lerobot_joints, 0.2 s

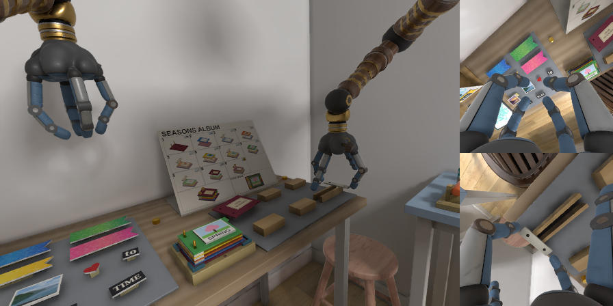R joints 58 86 -136 131 52 -61 86, 406 -257 847, 0 0 -100, 100 0 0, 95, tips 0 -57 179, 143 0 160, 0 57 179, -146 0 158. L joints 69 60 -66 108 66 -116 124, 622 460 1112, 5 -4 -100, 14 -99 4, 47, tips 0 34 179, 33 0 178, 0 -33 178, -33 0 178. Torso joints 439. Base. Camera 32 482 1125, 79 -58 -19, -60 -80 -8
{"right_j1.pos": 57.8, "right_j2.pos": 85.7, "right_j3.pos": -135.9, "right_j4.pos": 131.5, "right_j5.pos": 52.2, "right_j6.pos": -60.9, "right_j7.pos": 86.0, "right_grip.pos": 49, "right_thumb_x.pos": 0.0, "right_thumb_y.pos": -57.3, "right_thumb_z.pos": 179.1, "right_index_x.pos": 143.4, "right_index_y.pos": 0.0, "right_index_z.pos": 159.9, "right_middle_x.pos": 0.0, "right_middle_y.pos": 57.3, "right_middle_z.pos": 178.9, "right_ring_x.pos": -145.5, "right_ring_y.pos": 0.0, "right_ring_z.pos": 157.7, "left_j1.pos": 69.2, "left_j2.pos": 60.4, "left_j3.pos": -66.2, "left_j4.pos": 108.2, "left_j5.pos": 66.3, "left_j6.pos": -115.7, "left_j7.pos": 124.3, "left_grip.pos": 24, "left_thumb_x.pos": 0.0, "left_thumb_y.pos": 33.6, "left_thumb_z.pos": 179.1, "left_index_x.pos": 33.0, "left_index_y.pos": 0.0, "left_index_z.pos": 178.3, "left_middle_x.pos": 0.0, "left_middle_y.pos": -33.0, "left_middle_z.pos": 178.3, "left_ring_x.pos": -33.0, "left_ring_y.pos": 0.0, "left_ring_z.pos": 178.3, "t1.pos": 439.1, "forward.pos": 0.0, "left.pos": 0.0, "turn_left.pos": 0.0}

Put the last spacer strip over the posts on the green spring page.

{"right_j1.pos": 57.8, "right_j2.pos": 85.0, "right_j3.pos": -136.3, "right_j4.pos": 130.9, "right_j5.pos": 51.5, "right_j6.pos": -60.8, "right_j7.pos": 86.0, "right_grip.pos": 43, "right_thumb_x.pos": 0.0, "right_thumb_y.pos": -51.4, "right_thumb_z.pos": 179.2, "right_index_x.pos": 145.9, "right_index_y.pos": 0.0, "right_index_z.pos": 158.0, "right_middle_x.pos": 0.0, "right_middle_y.pos": 52.2, "right_middle_z.pos": 178.9, "right_ring_x.pos": -145.4, "right_ring_y.pos": 0.0, "right_ring_z.pos": 157.9, "left_j1.pos": 69.2, "left_j2.pos": 60.4, "left_j3.pos": -66.2, "left_j4.pos": 108.2, "left_j5.pos": 66.3, "left_j6.pos": -115.7, "left_j7.pos": 124.3, "left_grip.pos": 24, "left_thumb_x.pos": 0.0, "left_thumb_y.pos": 34.2, "left_thumb_z.pos": 178.3, "left_index_x.pos": 33.4, "left_index_y.pos": 0.0, "left_index_z.pos": 178.5, "left_middle_x.pos": 0.0, "left_middle_y.pos": -33.4, "left_middle_z.pos": 178.5, "left_ring_x.pos": -33.4, "left_ring_y.pos": 0.0, "left_ring_z.pos": 178.5, "t1.pos": 439.2, "forward.pos": 0.0, "left.pos": -0.1, "turn_left.pos": 0.0}
